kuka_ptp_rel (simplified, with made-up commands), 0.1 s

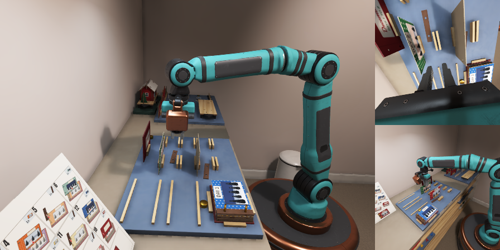R joints 79 11 86 1 83 -74, 199 -692 170, 1 1 -100, 8 100 1, 24. Base. Camera 969 -741 532, -92 10 -38, 9 99 5

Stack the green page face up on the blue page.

PTP_REL {A1 1.04, A2 1.07, A3 -1.23, A4 0.00, A5 0.16, A6 -1.04}
